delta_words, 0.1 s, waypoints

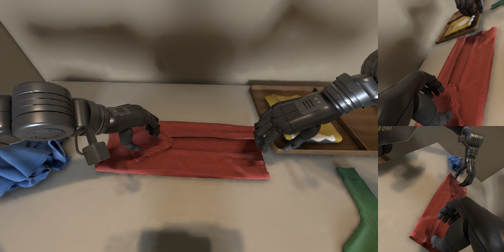R 208 309 207, 0 100 0, -100 0 0, 36, tips 14 21 124, 21 73 125, 4 73 125, -13 73 121, -27 75 109. L -109 355 254, 9 99 9, -70 13 -70, 41, tips 15 -19 124, 21 -75 125, 4 -75 126, -12 -75 122, -28 -77 109. Base. Head 0 36. Camera 1210, 2 76 65, 100 -2 0

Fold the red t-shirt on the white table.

R down 6 cw 1 open 1t500500500i500500500m500500500r500500500l500501500 L right 15 up 10 away 15 tipnear 1 cw 6 tipleft 1 open 1t500501500i500500500m500500500r500499500l500500500 B500500500 E496502
